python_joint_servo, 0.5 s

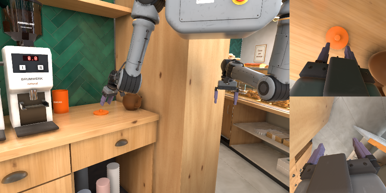R joints 4 0 -22 104 6 -107 16, 424 -112 132, 0 0 -100, 0 -100 0, 94. L joints -8 11 31 94 20 -70 23, 351 627 82, 16 47 -87, 94 -33 0, 50. Torso joints 676. Base. Camera -698 37 346, 94 29 -18, 29 -96 2
right.servo_j([0.072, 0.005, -0.377, 1.808, 0.103, -1.875, 0.277])
right.gripper.move(0.094)
left.servo_j([-0.135, 0.190, 0.537, 1.645, 0.354, -1.218, 0.402])
left.gripper.move(0.050)
torso.move(0.676)
base.move(0.000, 0.000, 0.000)

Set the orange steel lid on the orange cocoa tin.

right.servo_j([0.073, 0.004, -0.377, 1.808, 0.103, -1.875, 0.277])
left.servo_j([-0.098, 0.187, 0.577, 1.577, 0.314, -1.168, 0.397])
left.gripper.move(0.044)
